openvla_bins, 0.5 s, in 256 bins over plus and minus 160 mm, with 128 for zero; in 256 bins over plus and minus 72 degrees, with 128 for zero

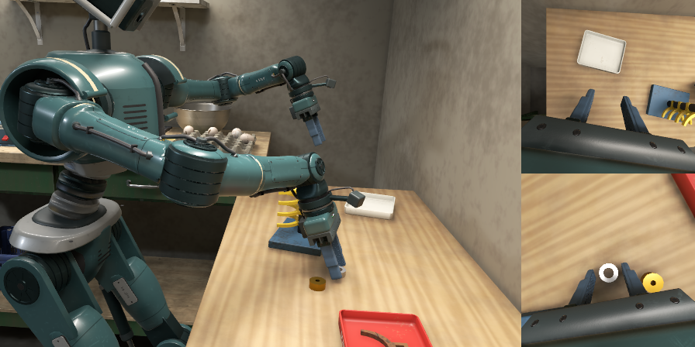R 155 188 937, 32 93 14, -30 25 -92, 47. L 163 -95 1298, 37 92 12, -29 24 -93, 48. Base. Camera 441, 4 -96 -27

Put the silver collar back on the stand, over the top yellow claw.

128 128 128 128 128 128 4 128 128 128 128 128 128 111 128 128 128
